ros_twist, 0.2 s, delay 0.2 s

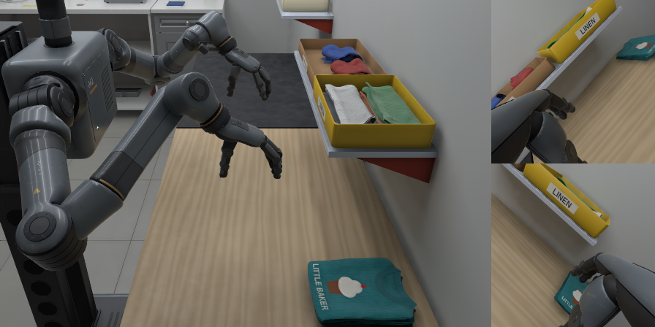R 497 -234 274, 7 0 -100, 99 11 7, 94, tips 17 -9 123, 29 102 125, 6 102 125, -18 102 121. L 502 201 274, 5 -2 -100, -95 30 -6, 95, tips 16 9 123, 29 -103 125, 6 -102 125, -18 -102 122. Base. Camera 477 -1061 782, 1 86 -51, 100 -1 0

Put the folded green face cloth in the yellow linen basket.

right_twist: {linear: {x: -0.024, y: -0.018, z: -0.092}, angular: {x: 0.03, y: 0.02, z: -0.04}}
right_gripper: {position: 0.096}
right_thumb: {thumb_x: 0.000, thumb_y: 0.000, thumb_z: 0.000}
right_index: {index_x: 0.000, index_y: 0.005, index_z: 0.001}
right_middle: {middle_x: 0.000, middle_y: 0.003, middle_z: 0.000}
right_ring: {ring_x: -0.001, ring_y: 0.004, ring_z: 0.000}
left_twist: {linear: {x: -0.025, y: 0.030, z: -0.096}, angular: {x: -0.01, y: -0.01, z: -0.05}}
left_gripper: {position: 0.096}
left_thumb: {thumb_x: -0.004, thumb_y: 0.006, thumb_z: -0.002}
left_index: {index_x: 0.004, index_y: -0.004, index_z: -0.002}
left_middle: {middle_x: 0.000, middle_y: -0.005, middle_z: 0.000}
left_ring: {ring_x: -0.001, ring_y: -0.004, ring_z: 0.004}
cmd_vel: {linear: {x: 0.000, y: 0.000}, angular: {z: 0.00}}
